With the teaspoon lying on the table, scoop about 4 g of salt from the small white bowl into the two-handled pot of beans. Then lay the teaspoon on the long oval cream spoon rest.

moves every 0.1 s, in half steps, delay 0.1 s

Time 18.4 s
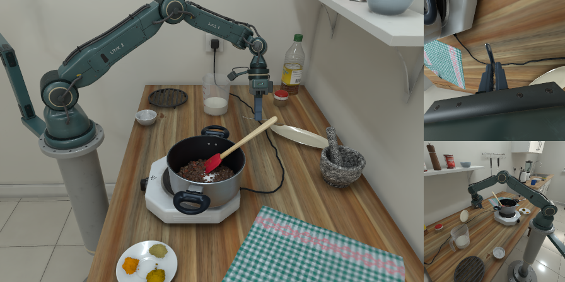C536 R545641476507594468510532594006

R563542555530518483500
R563542555530518483500
R563542555530518483500
R565542555529520481500
R562540554529518481500
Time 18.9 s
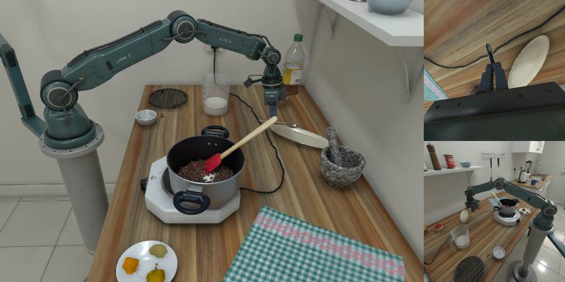C536 R562652491518598491530504595006

R561540554529516481500
R560544553531516480500
R553546547529516481500
R539548535522512486500
R524544525513506490500
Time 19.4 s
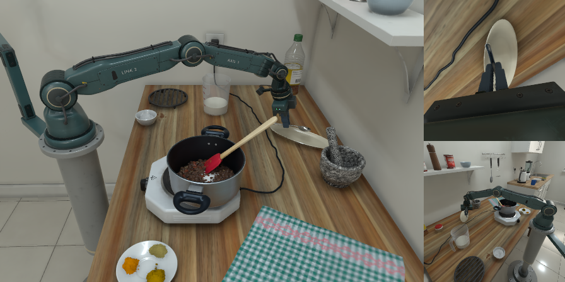C536 R576664503533594511541476588006

R512528512507502495500
hold
hold
hold
R500508500
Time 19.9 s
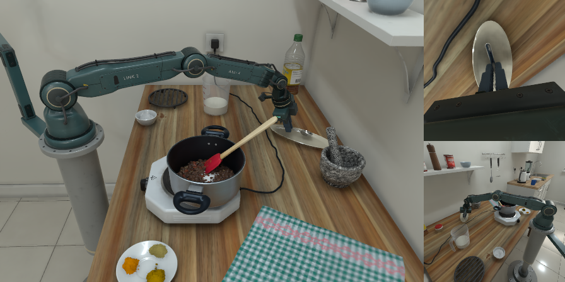C536 R577668505535593513541472587006

R500516500
R500518500
R500512500
R500508500
hold
